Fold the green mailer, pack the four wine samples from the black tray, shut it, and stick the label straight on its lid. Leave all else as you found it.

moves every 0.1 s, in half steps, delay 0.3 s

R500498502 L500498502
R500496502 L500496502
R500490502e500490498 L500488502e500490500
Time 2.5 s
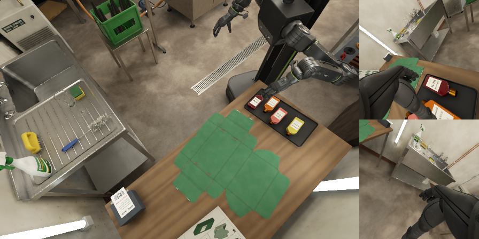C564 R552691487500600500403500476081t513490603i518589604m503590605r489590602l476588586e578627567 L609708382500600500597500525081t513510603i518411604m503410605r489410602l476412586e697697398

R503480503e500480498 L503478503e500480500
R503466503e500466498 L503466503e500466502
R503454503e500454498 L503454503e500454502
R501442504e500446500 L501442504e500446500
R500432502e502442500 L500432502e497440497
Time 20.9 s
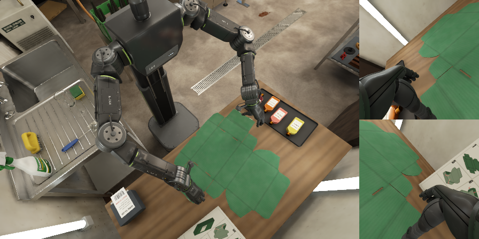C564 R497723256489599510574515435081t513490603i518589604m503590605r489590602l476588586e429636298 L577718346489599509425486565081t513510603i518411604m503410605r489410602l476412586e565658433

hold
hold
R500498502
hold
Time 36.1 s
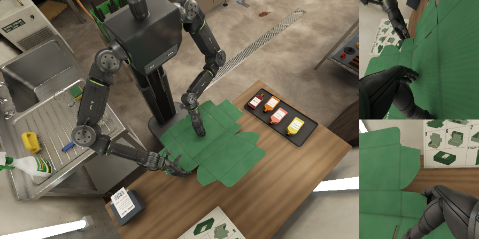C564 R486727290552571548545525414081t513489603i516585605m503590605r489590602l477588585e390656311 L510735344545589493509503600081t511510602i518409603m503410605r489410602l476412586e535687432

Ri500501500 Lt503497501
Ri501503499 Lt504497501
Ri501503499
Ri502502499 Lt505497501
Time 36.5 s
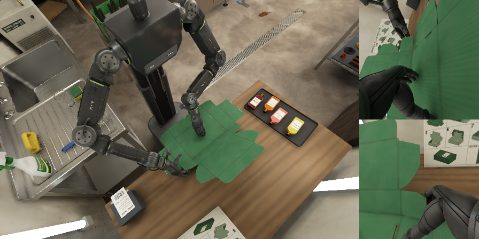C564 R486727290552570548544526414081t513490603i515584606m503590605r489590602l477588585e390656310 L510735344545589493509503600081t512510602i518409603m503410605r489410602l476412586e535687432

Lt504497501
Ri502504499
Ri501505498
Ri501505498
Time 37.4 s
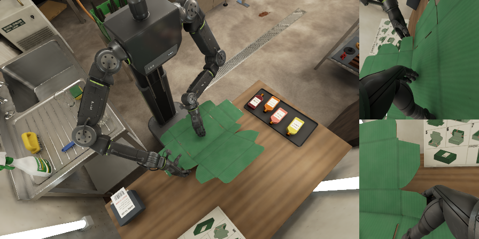C564 R486727290552570548544526414081t513490603i518588605m503590605r489590602l477588585e390656310 L510735344545589493509503600081t512510602i518409603m503410605r489410602l476412586e535687432

Ri499498501
hold
hold
Ri500498501 Li501516504
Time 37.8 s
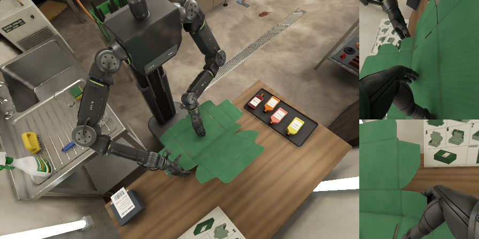C564 R486727290552570548544526414081t513489603i518591604m503590605r489590602l477588585e390656310 L510735344545589493509503600081t512510602i518409603m503410605r489410602l476412586e535687432

hold
hold
hold
Ri499498501
hold
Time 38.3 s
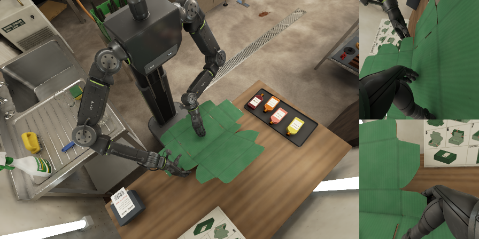C564 R486727290552570548544526414081t513489603i518589604m503590605r489590602l477588585e390656310 L510735344545589493509503600081t512510602i518409603m503410605r489410602l476412586e535687432

hold
R498492509
R492484518498498499500i500499500
R479474532490492492500
R468470545484486485500
R468468561481486482500
R477466576482490484500i501500500
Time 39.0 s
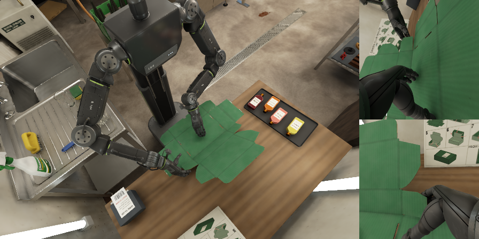C564 R485725292552571548546524414081t513490603i517588604m503590605r489590602l477588585e388655311 L510735344545589493509503600081t512510602i518409603m503410605r489410602l476412586e535687432

R502468582487502489500
R526468580493512496500
R552476568498518499500
R569482553500522500500e531578542
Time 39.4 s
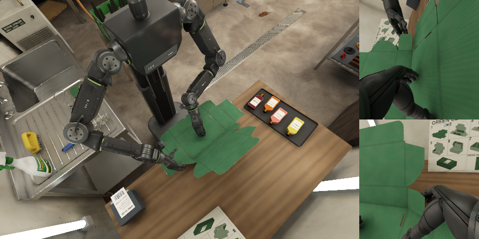C564 R481721302555571544552512415081t513490603i518590604m503590605r489590602l477588585e378656317 L510735344545589493509503600081t512510602i518409603m503410605r489410602l476412586e535687432

R581498538500518498500i500498500
R586508524i500497501
R571516513i500496501
R549514507498502499500i501495502 Li502516504
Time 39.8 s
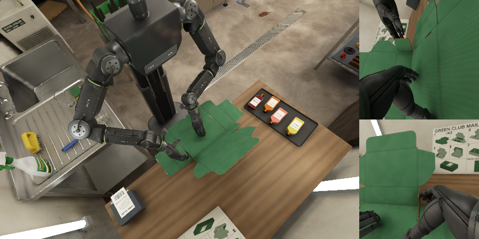C564 R488718311559571539544511411081t513490603i518590604m503590605r489590602l477588585e381667324 L510735344545589493509503600081t512509602i518408603m503410605r489410602l476412586e535687432

R527510502i501494502
Ri500494502
R506502501i500497501 Lt501497501
Ri500505499
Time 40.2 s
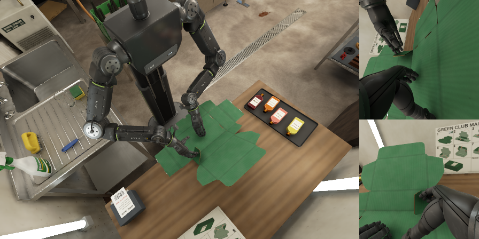C564 R499720313561570536541510409081t513490603i518585605m503590605r489590602l477588585e388674326 L510735344545589493509503600081t512509602i518409603m503410605r489410602l476412586e535687432

Ri500507498
Ri500506498
Rm500499500
hold
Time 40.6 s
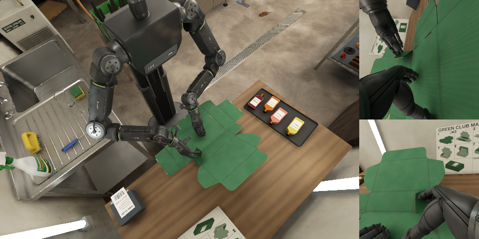C564 R499720312561571535541510409081t513490603i518585606m503590605r489590602l477588585e389675326 L510735344545589493509503600081t511509602i518409603m503410605r489410602l476412586e535687432

hold
R504502501
hold
hold
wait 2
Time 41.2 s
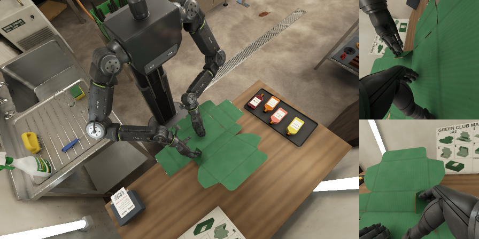C564 R499720312561571535541510409081t513490603i518586605m503589605r489590602l477588585e389675326 L510735344545589493509503600081t511509602i518408603m503410605r489410602l476412586e535687432

hold
hold
hold
Rm501500500
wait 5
Rm500501500
hold
hold
Rm499500500
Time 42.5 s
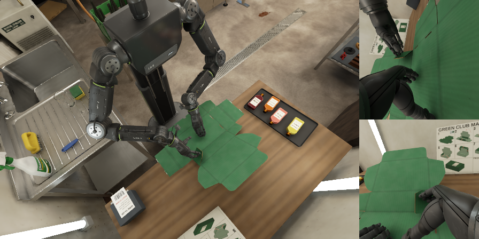C564 R499720312561571535541510409081t513490603i518587605m504589605r489590602l477588585e389675326 L510735344545589493509503600081t511509602i518408603m503410605r489410602l476412586e535687432

hold
hold
Li503516504
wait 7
Rm501500500
hold
hold
hold
hold
Li502516504
hold
hold
hold
hold
hold
Rm499500500
hold
hold
hold
hold
R476490485485494498500
R448482474470488495500
R429478480457482494500m501500500 L510510506509504504500
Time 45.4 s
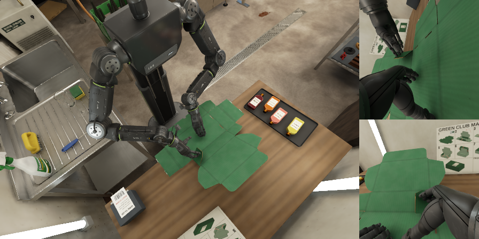C564 R499720312561571535541510409081t513490603i518588605m503590605r489590602l477588585e389675326 L510735344545589493509503600081t511509602i518408603m503410605r489410602l476412586e535687432

R427482504453480493500 L510506506512514507500
R435490539451480493500 L510498506514526513500
R441498570451480492500 L510490506517534519500e557462496
R446504591451480492500 L509486504518540522500t499500500i504515504e566452490
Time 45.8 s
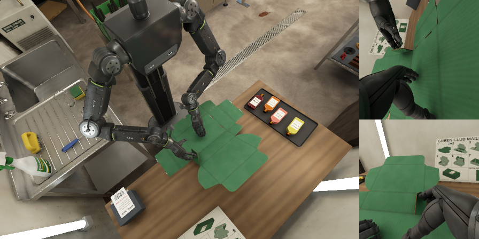C564 R490718309561575527548492412081t513490603i518588605m504590605r489590602l477588585e380670328 L510735344544590493511502599081t512509602i517409603m503410605r489410602l476412586e536687432

R445506604451480492500 L508484498518544524500t500503500i504513503
R446508606449480492500 L504488484516546525500t496503500i503511502
R444508606449480492500 L503490470517548527500t500503500
R446510606449480492500 L505492460515548527500i501504501
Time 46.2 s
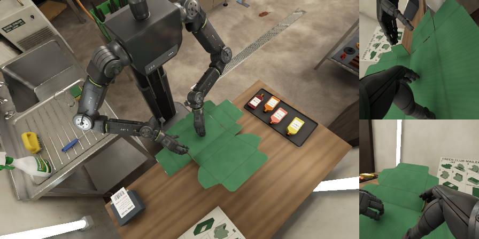C564 R482718320562577513556468423081t513490603i518588605m504590605r489590602l477588585e370672342 L511734344533594493530497595081t512508603i519419606m503410605r489410602l476412586e545681431

R445512604451480492500 L505494453515546527500t503501500
R449516603451480492500 L506494449513546528500t501500500i499491499
R456522599449480494500 L506498449512544526500i498486497
R479536592449480494500 L504510458509534520500i498488497
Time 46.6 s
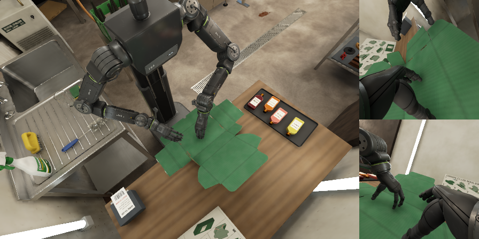C564 R474719336565576499561447442081t513490603i518588605m504590605r489590602l477588585e363675369 L510733339518598495554494584080t512511603i520426608m503410605r489410602l476412586e552672423

R505548579451482493500e578512635 L503522468506524515500i498493498
R527552561457484494500e572524575 L500528484i499497499
R536548545464486495500e557526531 L501528494
R529532526476490496500e535522508 L500526498502502501500m499498501
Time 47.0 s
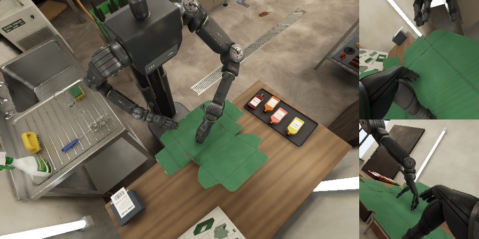C564 R470723349568572486564432465081t513490603i518588605m504590605r489590602l477588585e371676401 L511734332506600498571497571081t512510603i518412605m503411605r489410602l476412586e552667413

Lm499497502
hold
R501504498 Lm498496502
hold
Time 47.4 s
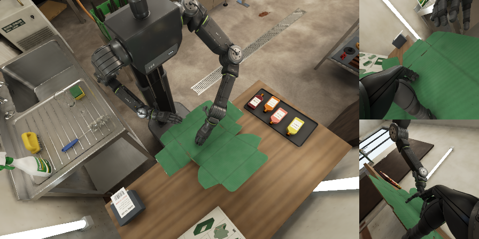C564 R475729355571567479564426481081t513490603i518588605m504590605r489590602l477588585e379679406 L511735331502600496573501569081t512510603i518411604m504413603r489410602l476412586e551667412

Lm498495503
Lm497494503
Lm497493503
hold
Lm497492501
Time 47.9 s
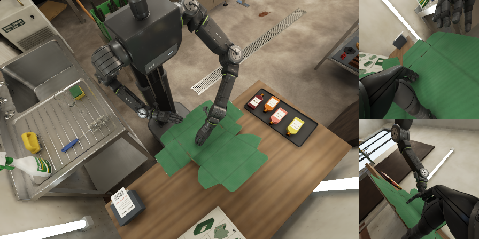C564 R475729356571567479564426481081t513490603i518588605m504590605r489590602l477588585e379679405 L511735331501600496573502569081t513511603i518411604m504414604r489410602l476412586e551667412

L498526500m497491501
Lm496491500
Lm496490500
hold
